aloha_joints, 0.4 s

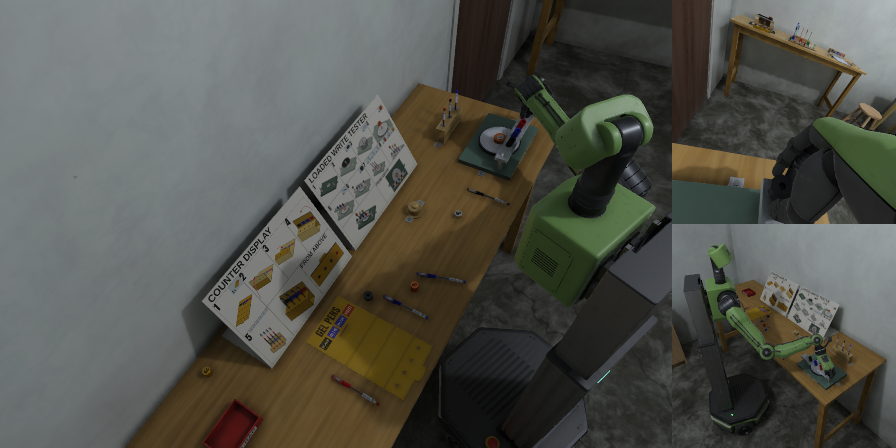R joints 30 39 75 -90 79, 549 -551 93, 19 0 -98, -1 -100 0, 24, tips 12 26 124, 25 64 125, 7 66 125, -10 43 56. Torso joints 689. Base. Camera -174 675 1294, 53 -29 -80, -60 -79 -11
[0.523, 0.676, 1.307, -1.574, 1.376, 0.25, 0.012, 0.026, 0.124, 0.025, 0.064, 0.125, 0.007, 0.066, 0.125, -0.010, 0.043, 0.056, 0.689, 0.000, 0.000, 0.000]

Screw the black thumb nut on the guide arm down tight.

[0.524, 0.676, 1.305, -1.574, 1.377, 0.32, 0.015, 0.024, 0.124, 0.025, 0.069, 0.125, 0.006, 0.072, 0.126, -0.010, 0.041, 0.063, 0.689, 0.000, 0.000, 0.000]
